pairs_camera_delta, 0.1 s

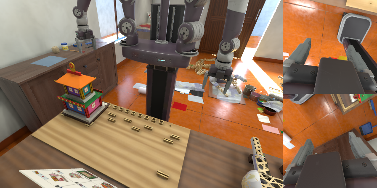R -365 -304 962, 0 82 57, -70 40 -59, 94. L 384 -30 743, -1 82 57, -91 -24 34, 94. Base. Camera 1384, 1 -82 -58

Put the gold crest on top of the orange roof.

done
